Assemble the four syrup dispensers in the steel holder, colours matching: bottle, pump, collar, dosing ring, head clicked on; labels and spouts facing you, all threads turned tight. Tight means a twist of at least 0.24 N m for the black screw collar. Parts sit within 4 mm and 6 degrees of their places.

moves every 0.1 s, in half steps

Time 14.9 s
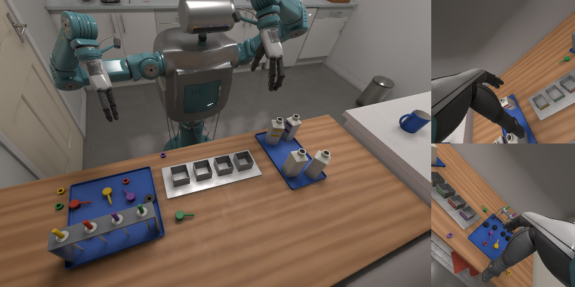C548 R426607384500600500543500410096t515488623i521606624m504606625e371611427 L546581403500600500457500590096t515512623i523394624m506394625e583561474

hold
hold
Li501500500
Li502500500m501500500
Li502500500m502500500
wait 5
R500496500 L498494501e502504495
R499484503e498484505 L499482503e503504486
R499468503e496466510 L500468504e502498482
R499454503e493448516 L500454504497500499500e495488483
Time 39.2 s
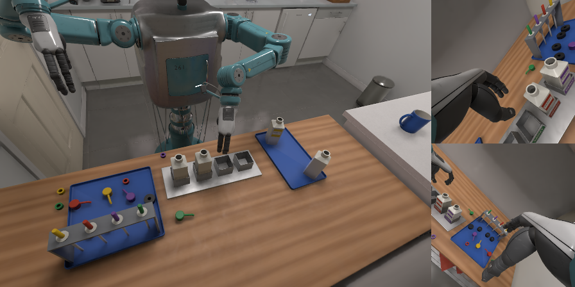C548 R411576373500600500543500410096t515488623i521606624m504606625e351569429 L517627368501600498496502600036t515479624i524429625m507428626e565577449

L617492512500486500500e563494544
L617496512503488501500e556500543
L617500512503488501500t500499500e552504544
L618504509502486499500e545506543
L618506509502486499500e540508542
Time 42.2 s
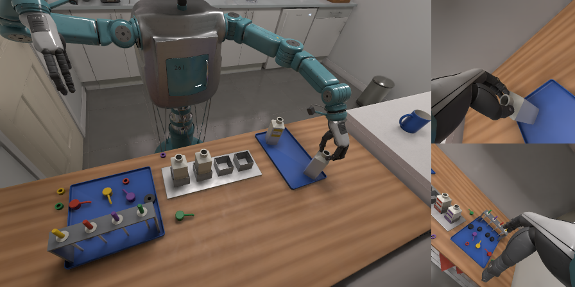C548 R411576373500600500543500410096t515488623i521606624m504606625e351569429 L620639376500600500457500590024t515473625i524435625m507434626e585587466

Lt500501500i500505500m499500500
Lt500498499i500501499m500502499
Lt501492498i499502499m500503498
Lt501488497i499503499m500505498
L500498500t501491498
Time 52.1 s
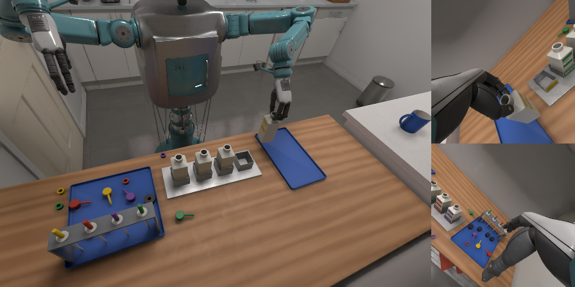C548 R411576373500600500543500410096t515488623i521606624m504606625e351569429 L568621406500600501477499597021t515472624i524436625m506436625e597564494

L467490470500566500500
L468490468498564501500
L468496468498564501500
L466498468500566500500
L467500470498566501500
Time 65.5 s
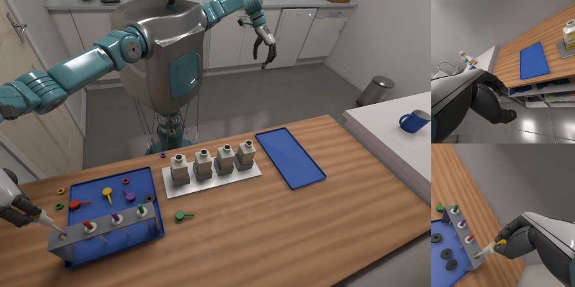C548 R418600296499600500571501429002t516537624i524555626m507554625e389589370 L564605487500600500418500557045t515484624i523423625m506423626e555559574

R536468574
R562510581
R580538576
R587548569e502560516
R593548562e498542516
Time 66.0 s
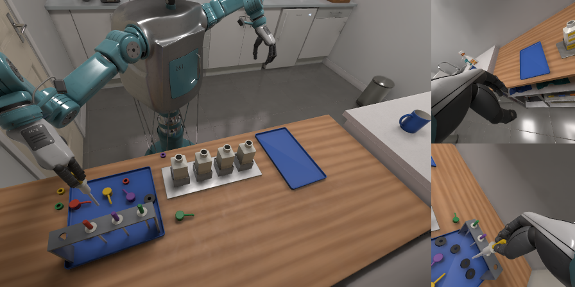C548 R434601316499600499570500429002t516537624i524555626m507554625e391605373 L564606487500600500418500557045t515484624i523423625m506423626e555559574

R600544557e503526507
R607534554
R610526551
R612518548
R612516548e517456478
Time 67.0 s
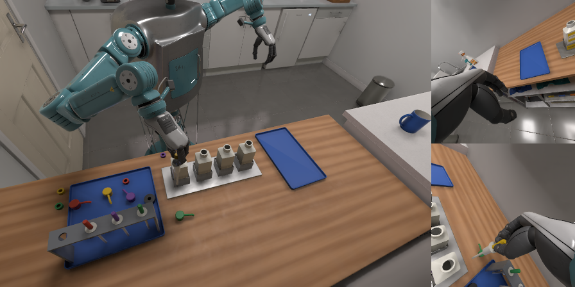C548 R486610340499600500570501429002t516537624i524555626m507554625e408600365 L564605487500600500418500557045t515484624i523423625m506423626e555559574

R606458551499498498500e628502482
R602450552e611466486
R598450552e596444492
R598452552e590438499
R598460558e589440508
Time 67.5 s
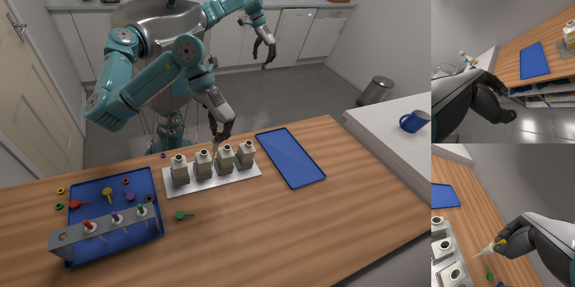C548 R513598354499600500571501429002t516537624i524555626m507554625e438592362 L564605487500600500418500557045t515484624i523423625m506423626e555559574

R599468564e591448518
R594474570499500498500e592454526
R590484576e585458531
R586498582e581474537
R575508580e574488540
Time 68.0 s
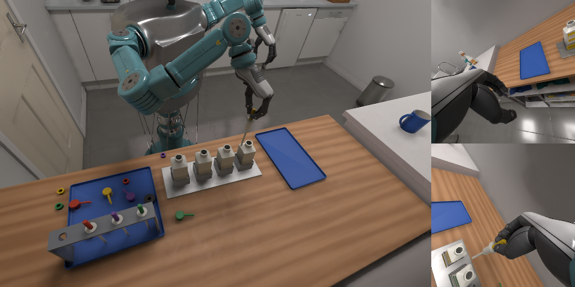C548 R536592371499600500571500429002t516537624i524555626m507554625e461580369 L564606487500600500418500557045t515484624i523423625m506423626e555559574

R548510556
R521508526
R505504507
hold
hold
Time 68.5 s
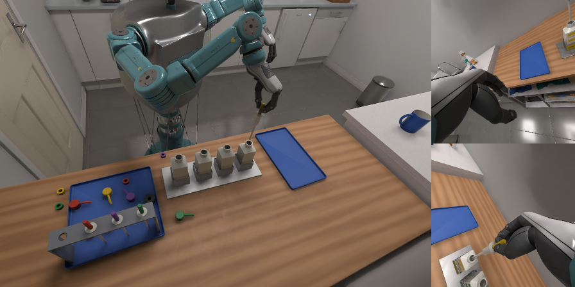C548 R545594381500600500571500429002t516537624i524555626m507554625e468580373 L564606487500600500418500557045t515484624i523423625m506423626e555559574

hold
R497502503496500500500
R495504504492500497500
R495510504
R498522501
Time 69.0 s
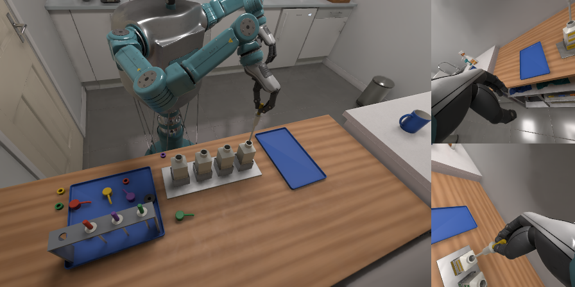C548 R544596382502600496571496430002t516537624i524555626m507554625e467581372 L564605487500600500418500557045t515484624i523423625m506423626e555559574

R499544498
R499566498
R500576500
R500574500
R498556501
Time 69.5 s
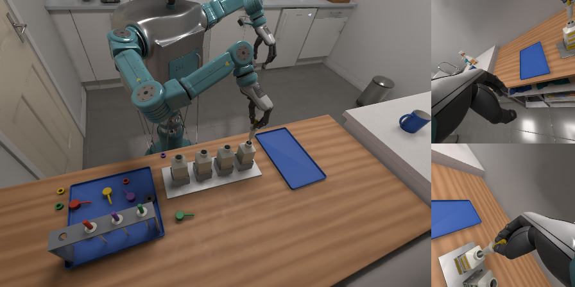C548 R544613381502600496571496429002t516537624i524555626m507554625e464590371 L564606487500600500418500557045t515484624i523423625m506423626e555559574

R498538501
R500528500
R500530500e495508498
R500550500
R500568500
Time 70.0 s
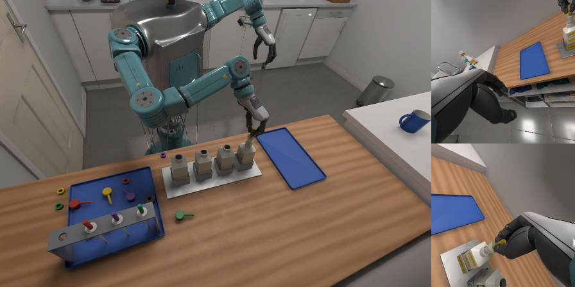C548 R544624381501600496571496429002t516537624i524555626m507554625e462595370 L564606487500600500418500557045t515484624i523423625m506423626e555559574

R500556500
R500528500
hold
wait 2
Rt500508497i499495498m499496498
Rt500503499i500498499m500499499
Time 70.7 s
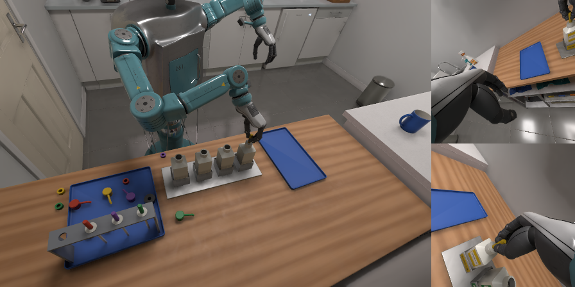C548 R544630381502600496571496429002t516537624i524555626m506554625e461599370 L564605487500600500418500557045t515484624i523423625m506423626e555559574

Rt500499500i500501500m500501500
Rt500499500i500502500m500502500
Rt500498500i499502500m500502500
Rt500497500i499502500m500502500
Rt500494500i500507500m501508500
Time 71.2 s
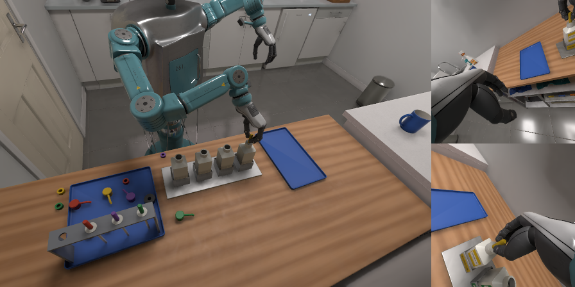C548 R544630381502600496571496429008t516534624i523558626m507557625e461599370 L564605487500600500418500557045t515484624i523423625m506423626e555559574

Rt499492500i500510499m500511500
Rt499495500i500507499m500508500
Ri500503500
R500498500
hold
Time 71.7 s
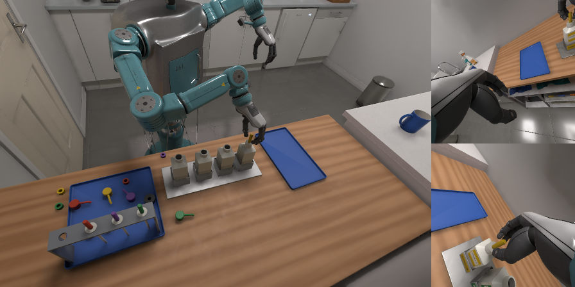C548 R544629381502600496571496429023t515528624i524566625m507566625e461599370 L564605487500600500418500557045t515484624i523423625m506423626e555559574

R500496500t500502500i500498500m500498500
R500484500t500503500m500499500
R497466497t500501500m500498500
R474448478501500502500t500502500i500498500
R447440452t500506499i500496499m499497499
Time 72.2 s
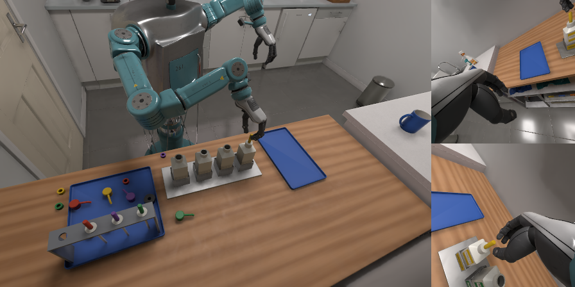C548 R541621378501600497571497430018t516531624i524563625m507564625e460596369 L564606487500600499418500557045t515484624i523423625m506423626e555559574

R424454433t499500500i501500500m499500500e421476464
R412474423503500501500i500501500e402482464
R406488419t500497501m500501501e391490470
R406496419e389494480
R407500418e390490490
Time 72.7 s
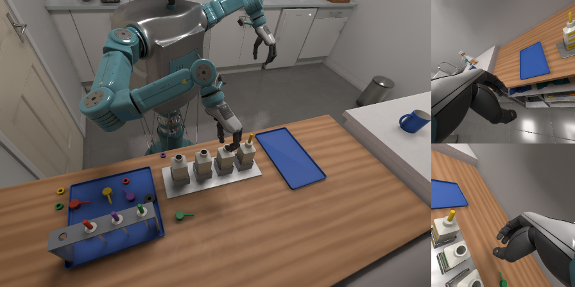C548 R517616358501600498571498430018t515530624i524563625m506564626e434592361 L564605487500600499418500557045t515484624i523423625m506423626e555559574

R406506419
R406508421503500501500
R408508420
R407508418
R406510419501500502500
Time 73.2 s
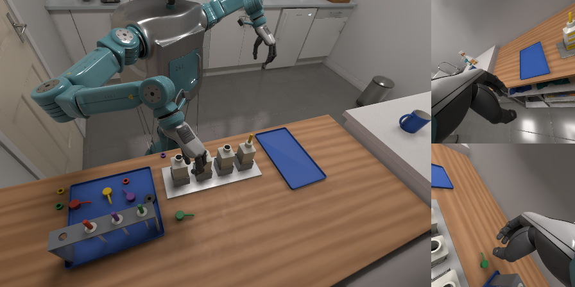C548 R491618336500600499571499430018t515530625i524563625m506564626e406588363 L564606487500600499418500557045t515484624i523423625m506423626e555559574

R406512419
R406514421
R406516421
R412516423
R434512442
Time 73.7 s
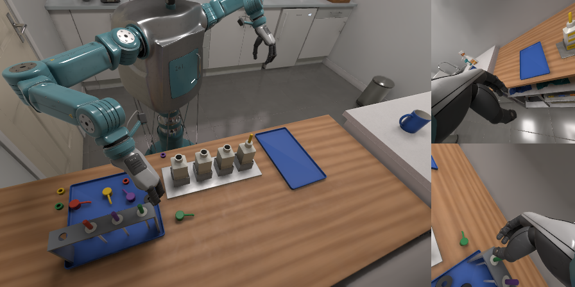C548 R467622316500600499571500430018t515530625i524563625m506564626e389582370 L564605487500600499418500557045t515484624i523423625m506423626e555559574

R461508466
R477504481
R484504487
R491502493
R497500497
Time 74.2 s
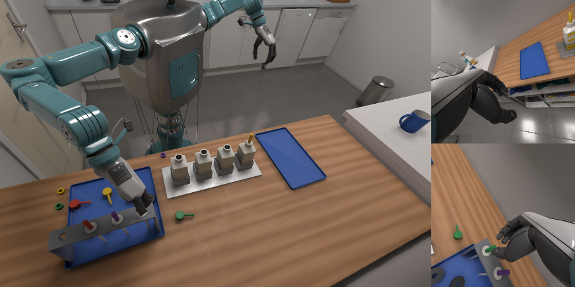C548 R462623311500600499571500430018t515530625i524563625m506564626e387581371 L564605487500600500418500557045t515484624i523423625m506423626e555559574

hold
hold
R501518502502502499500
R501536502t500501500i500499500m500498500
R500542500
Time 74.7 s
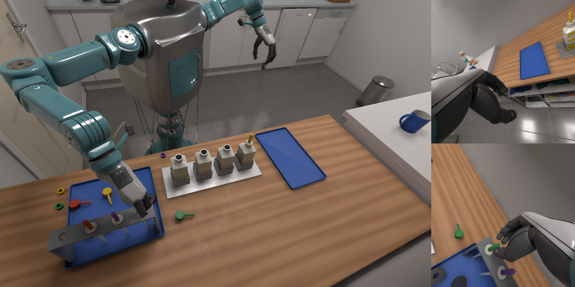C548 R462627312500600500570500429017t515531625i524563625m506563626e387581372 L564605487500600500418500557045t515484624i523423625m506423626e555559574

R502538499t500504500i500498500m500497500
R500526500t500506500i500496500m500494500
R500512500i500495500
R500504500t500505500i500495500m500494500
Rt500505500i500495500m500494500
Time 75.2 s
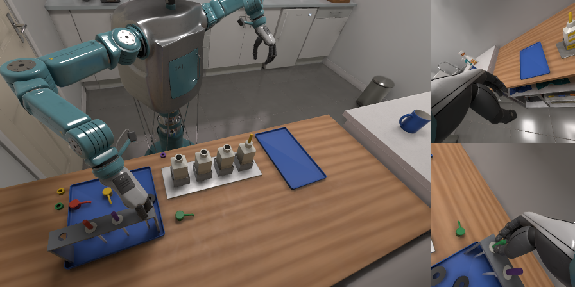C548 R462632311500600500570500429005t515536625i524557625m506556626e387581371 L564605487500600500418500557045t515484624i523423625m506423626e555559574

Rt500500499i500495500m500497500
Rt500500499i500495500m500500499
Rt500506498i500499499m500497498
Rt500512498i499499499m500495498
R500498500t501513497i499498499m500494498
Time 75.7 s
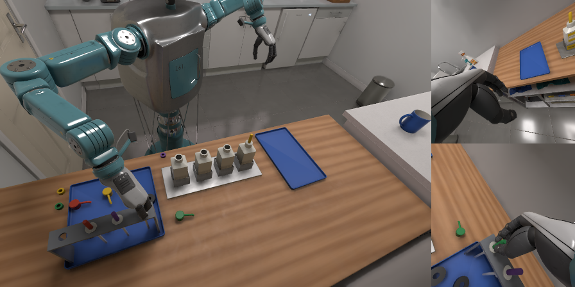C548 R462632311500600500570500429002t515538625i524555625m506555626e387581371 L564605487500600500418500557045t515484624i523423625m506423626e555559574

R500486500i499496499
R500468500i499495498
R500432500t500509497
R500398500
R500382500
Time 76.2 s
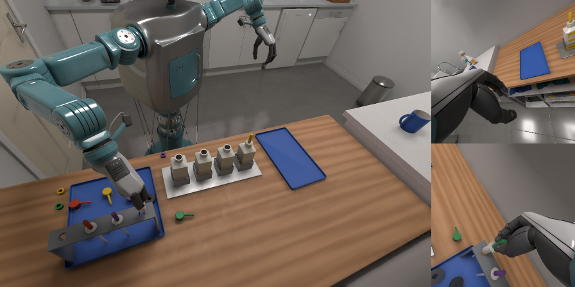C548 R462618311500600500570500429002t516538625i524555625m506555626e388581371 L564605487500600500418500557045t515484624i523423625m506423626e555559574

R503384503
R517394515t501511497m500493497
R535408534t501512496i499495498e546504475
R557436557t501513495i498494498m499492496e546498480
R573462575t500512496i499495498m499493497
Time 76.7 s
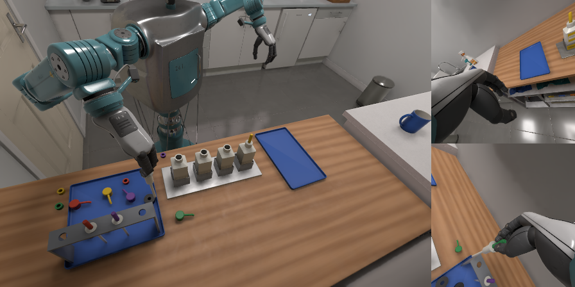C548 R471592321500600500570500429001t516539625i524555625m507554626e398582366 L564605487500600500418500557045t515484624i523423625m506423626e555559574

R580482582t500510497m499494497
R582490584t500511497m499493497
R582494584t500512496i498495498
R583498585t500513495m500493496
R583500585i498494498
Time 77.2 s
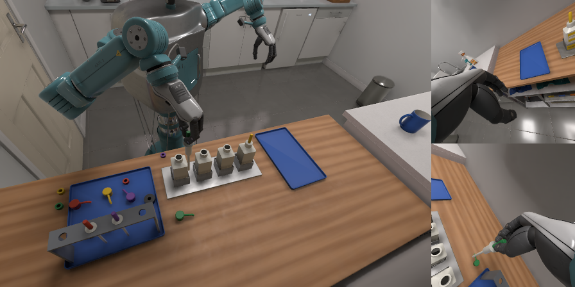C548 R493589343500600500570500429001t516539625i524556625m506554626e415583361 L564605487500600500418500557045t515484624i523423625m506423626e555559574

R585502585502498499500e579496493
R584506583t500512496
R582508584
R583512585e583484508
R579512581e573474512
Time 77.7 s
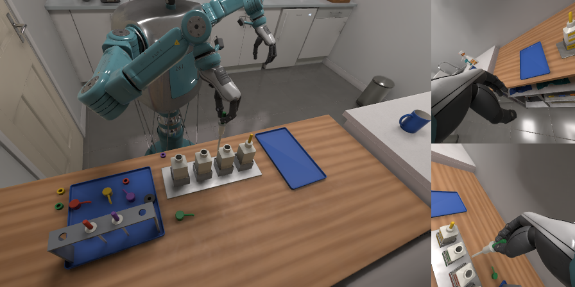C548 R516592366500600500571500429001t516539625i524555625m507554626e437581361 L564605487500600500418500557045t515484624i523423625m506423626e555559574

R558510559e552472512
R536508535e533488508
R521506520e519494505
R514506514t500509497i499495498m499495498
R507502508
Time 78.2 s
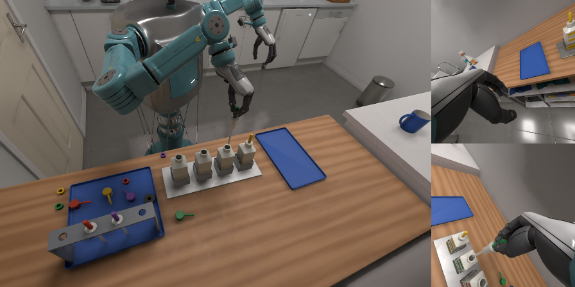C548 R524593374500600501571500429001t516539625i524555625m506554626e447577363 L564605487500600500418500557045t515484624i523423625m506423626e555559574

R501502504
hold
hold
R497500503494500500500
R494502507489500500500
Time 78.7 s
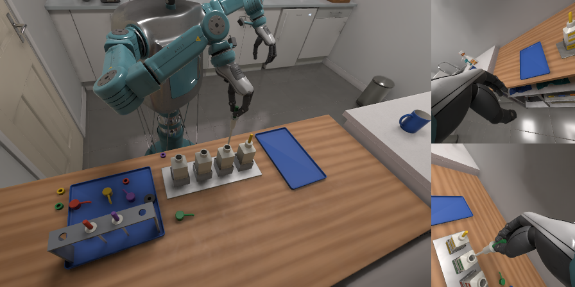C548 R524594374500600498571498429001t516539625i524555625m506554626e447578363 L564605487500600500418500557045t515484624i523423625m506423626e555559574

R496512506
R498526501
R500548500
R500566500
R500576500
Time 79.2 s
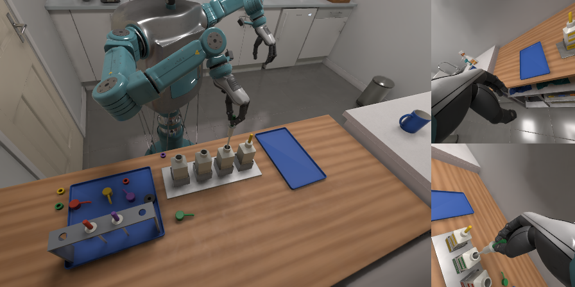C548 R523605375500600496571497429001t516539625i524555625m506554626e445582363 L564606487500600500418500557045t515484624i523423625m506423626e555559574

R500572500
R500556500
R500538500
R500528500
R500532500
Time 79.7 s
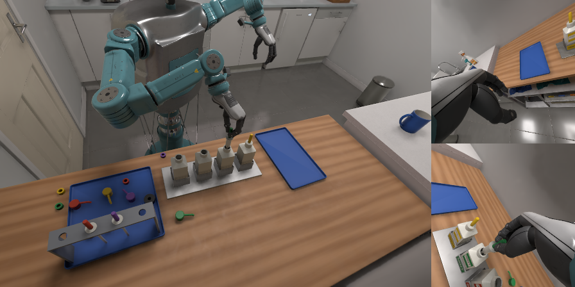C548 R523618375500600496571497430001t516539625i524555625m506554626e442589362 L564605487500600500418500557045t515484624i523423625m506423626e555559574

R500552500498500501500
R500568500t499509497e489524500
R500554500
R500526500
R500508500
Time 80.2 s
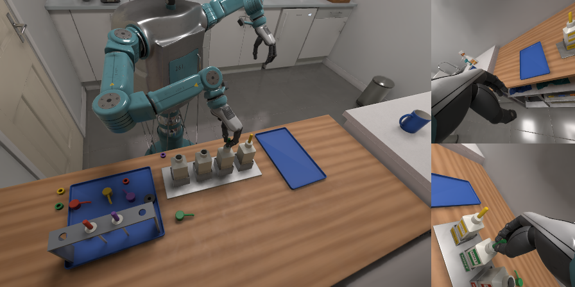C548 R523629375500600495571497430001t515539624i524555625m506554626e441594362 L564605487500600500418500557045t515484624i523423625m506423626e555559574

hold
hold
hold
R500498500t500504499i499498499m500498499
Rt501500500i500499500m500499500
R500498500t500499500i500501500m500501500
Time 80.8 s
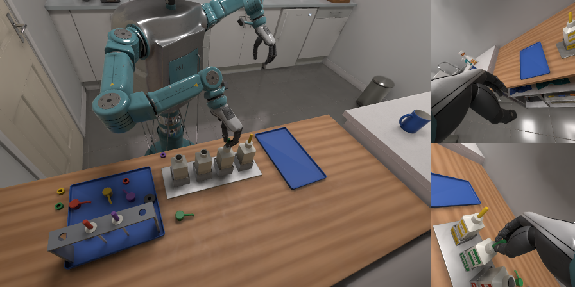C548 R523629375500600495571497429002t516538625i524556625m506555626e440594362 L564605487500600500418500557045t515484624i523423625m506423626e555559574

R500494500t500499500i500502500m500502500
R500482500t499498500i500502500m500503500
R496468495502500499500t499497500i500503500m500503500
R474448478t499492500i500509500m500510500
R446438457t500499499i499503499m500505499
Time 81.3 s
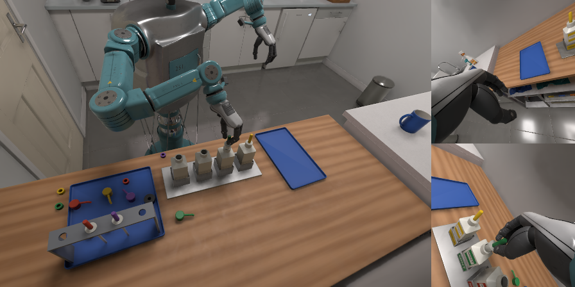C548 R521623373500600496571497429012t515534625i524561625m506560626e438591362 L564606487500600500418500557045t515484624i523423625m506423626e555559574

R424452440503500501500t500496500i499506500m500507499
R412474429t500498500i500501500m500501500
R408490425i500500501
R407496423502500499500i500499500
R407500423i500499500
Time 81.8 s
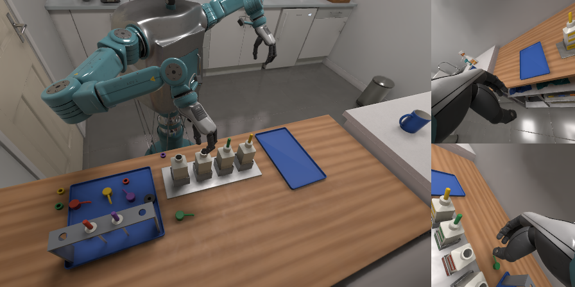C548 R498616354500600498571498430019t515530625i524564626m506564626e411587362 L564606487500600499418500557045t515484624i523423625m506423626e555559574

R407502423
R408504425503500501500
R408506425
R407508423
R407510423
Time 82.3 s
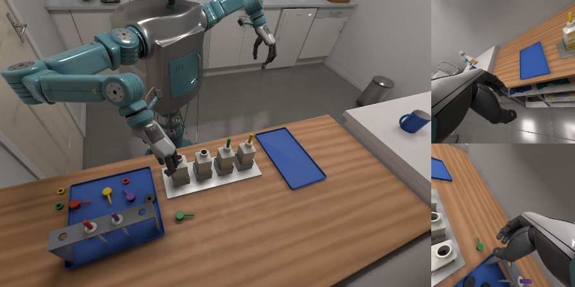C548 R473617334500600499571499430019t515530625i524564625m506564626e387581372 L564605487500600499418500557045t515484624i523423625m506423626e555559574

R410512424502502499500
R410514424e466494524
R407514423
R408514425
R408516425
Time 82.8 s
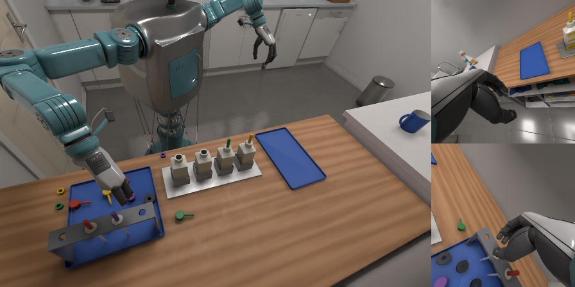C548 R448620314501600500570500429019t515530625i524564625m506564626e378578378 L564605487500600499418500557045t515484624i523423625m506423626e555559574

R413514427
R436512446
R461508466
R477504481
R484504487
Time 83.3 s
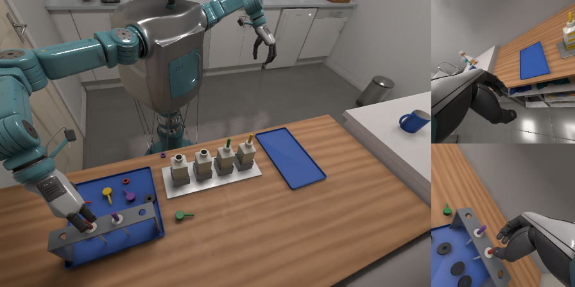C548 R433623301501600500570500429019t515530625i524564625m506564626e378579378 L564606487500600500418500557045t515484624i523423625m506423626e555559574

R491502493
hold
hold
R502518499501498502500
R504534499t500501500m501499500
